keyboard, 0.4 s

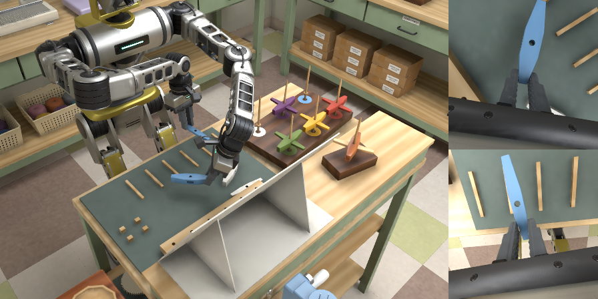R -115 855 1076, 9 99 -8, -68 0 -74, 15. L -44 899 879, -41 91 3, 5 -1 100, 16. Base. Camera 964, 0 67 74, 100 0 0

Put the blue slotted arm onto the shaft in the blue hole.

R> d5 s5 x15 L> d24 r18 w38 q15 x16
